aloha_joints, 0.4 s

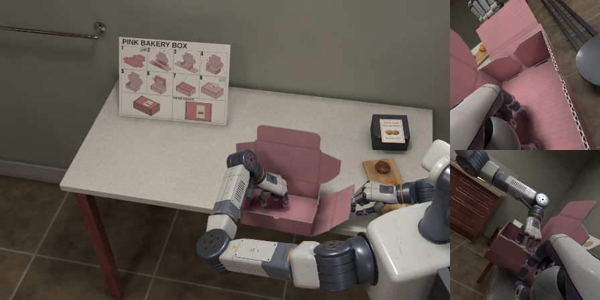R joints 61 52 -92 130 14 -17 54, 394 13 79, 17 54 -83, 39 73 56, 0, tips 16 35 122, 17 55 122, 6 44 73, -10 40 65, -21 39 59. L joints 53 48 -55 84 100 -83 -76, 522 234 19, 1 2 -100, 22 97 2, 23, tips 15 -21 124, 14 -74 126, 6 -43 74, -10 -40 66, -21 -39 59. Torso joints 641. Camera -640 586 1540, 69 -12 -72, -22 -97 -5
[0.926, 0.832, -0.960, 1.470, 1.745, -1.453, -1.321, 0.24, 0.015, -0.021, 0.124, 0.014, -0.074, 0.126, 0.006, -0.043, 0.074, -0.010, -0.040, 0.066, -0.021, -0.039, 0.059, 1.057, 0.912, -1.606, 2.270, 0.239, -0.304, 0.951, 0.00, 0.016, 0.035, 0.122, 0.017, 0.055, 0.122, 0.006, 0.044, 0.073, -0.010, 0.040, 0.065, -0.021, 0.039, 0.059, 0.641]

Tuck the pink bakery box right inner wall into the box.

[0.918, 0.824, -0.975, 1.462, 1.722, -1.444, -1.325, 0.29, 0.015, -0.021, 0.124, 0.014, -0.083, 0.127, 0.006, -0.044, 0.074, -0.010, -0.040, 0.066, -0.022, -0.039, 0.059, 1.417, 0.702, -1.760, 2.219, 0.524, -0.528, 0.974, 0.15, 0.015, 0.027, 0.125, 0.014, 0.069, 0.126, 0.006, 0.044, 0.075, -0.010, 0.040, 0.067, -0.021, 0.039, 0.060, 0.641]
